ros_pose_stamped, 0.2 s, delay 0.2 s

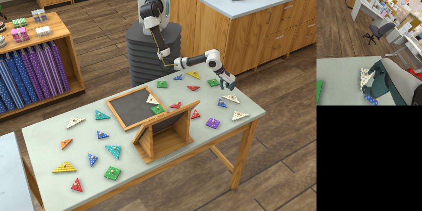R 552 -326 68, 0 0 -100, 100 4 0, 22, tips 15 21 125, 15 73 125, 6 44 74, -10 40 66, -22 39 60. Base. Camera 584 -1741 1182, -24 70 -68, 95 30 -2
pose: {position: {x: 0.5516, y: -0.3261, z: 0.0675}, orientation: {x: 0.693, y: 0.721, z: 0.001, w: 0.002}}
gripper: {position: 0.0224}
thumb: {thumb_x: 0.0150, thumb_y: 0.0209, thumb_z: 0.1246}
index: {index_x: 0.0152, index_y: 0.0728, index_z: 0.1254}
middle: {middle_x: 0.0064, middle_y: 0.0437, middle_z: 0.0741}
ring: {ring_x: -0.0096, ring_y: 0.0399, ring_z: 0.0661}
little: {little_x: -0.0216, little_y: 0.0388, little_z: 0.0597}
base: {forward: 0.0000, left: 0.0000, turn_left: 0.000}

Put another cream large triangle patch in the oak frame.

pose: {position: {x: 0.5567, y: -0.3274, z: 0.0697}, orientation: {x: 0.702, y: 0.712, z: 0.001, w: 0.001}}
gripper: {position: 0.0221}
thumb: {thumb_x: 0.0149, thumb_y: 0.0208, thumb_z: 0.1247}
index: {index_x: 0.0150, index_y: 0.0721, index_z: 0.1253}
middle: {middle_x: 0.0063, middle_y: 0.0436, middle_z: 0.0735}
little: {little_x: -0.0215, little_y: 0.0388, little_z: 0.0598}
base: {forward: 0.0002, left: 0.0001, turn_left: 0.000}
